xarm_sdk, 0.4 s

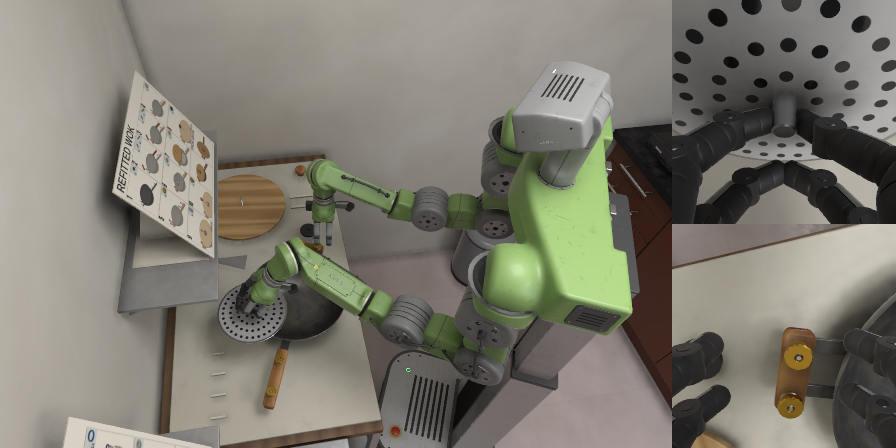R 531 -176 157, -1 0 -100, -26 97 0, 71, tips 19 -43 146, 18 44 147, -18 43 147, -18 -43 147. L 644 163 195, 49 23 -84, -42 91 0, 6, tips 18 11 145, 18 -11 145, -18 -4 146, -18 5 145. Base. Camera 259 697 1327, 16 -61 -78, -96 -29 2
right.set_servo_cartesian([530.5, -175.7, 157.2, 179.7, -0.3, -165.1])
right.set_gripper_position(476)
right.move_thumb(18.9, -43.0, 146.4)
right.move_index(18.4, 43.6, 147.1)
right.move_middle(-18.4, 43.2, 146.7)
right.move_ring(-18.4, -43.4, 146.7)
left.set_servo_cartesian([644.4, 162.7, 195.0, 179.9, 33.1, -155.4])
left.set_gripper_position(42)
left.move_thumb(18.2, 10.8, 145.5)
left.move_index(18.4, -11.4, 145.4)
left.move_middle(-18.4, -4.2, 145.5)
left.move_ring(-18.4, 5.2, 145.2)
base.move(0.0, 0.0, 0.0)

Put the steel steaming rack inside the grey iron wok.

right.set_servo_cartesian([529.4, -175.1, 156.6, 179.8, -0.2, -165.1])
right.move_index(18.4, 43.2, 147.1)
right.move_middle(-18.4, 42.9, 146.4)
right.move_ring(-18.4, -43.9, 146.6)
left.set_servo_cartesian([609.8, 107.5, 198.9, 180.0, 32.2, -167.1])
left.set_gripper_position(0)
left.move_thumb(18.2, -14.2, 131.5)
left.move_index(18.4, 24.5, 122.4)
left.move_middle(-18.4, 30.7, 120.6)
left.move_ring(-18.4, -28.8, 121.2)
base.move(-0.1, 0.2, 0.0)
